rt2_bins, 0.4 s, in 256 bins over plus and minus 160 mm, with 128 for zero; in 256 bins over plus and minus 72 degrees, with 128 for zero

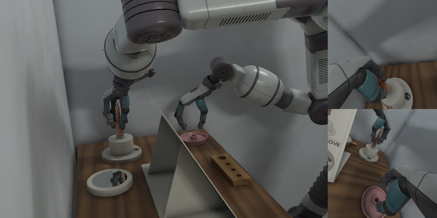R 472 -260 68, 1 0 -100, 100 -7 1, 44, tips 21 26 153, 34 90 155, 9 90 154. L 733 -112 130, -1 0 -100, -80 60 1, 20, tips 20 -37 153, 34 -79 154, 9 -76 154. Base. Camera 386 1074 551, 14 -95 -29, -99 -13 -6

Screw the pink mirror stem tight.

0 128 128 128 128 128 128 161 128 128 128 128 128 128 128 128 128 127 128 129 128 128 190 199 128 131 128 128 125 128 128 125 128 128 128 128
